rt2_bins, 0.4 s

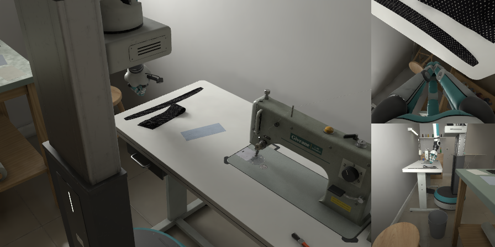R 336 328 853, 31 32 -90, -86 49 -12, 0, tips 0 -6 150, 8 0 151, 4 8 151, -6 7 151, -8 -2 151. Camera -450 -872 1610, 55 64 -54, 76 -66 -1

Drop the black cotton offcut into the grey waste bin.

0 118 211 119 128 114 167 162 128 128 128 128 128 128 128 128 128 128 128 128 128 128 128
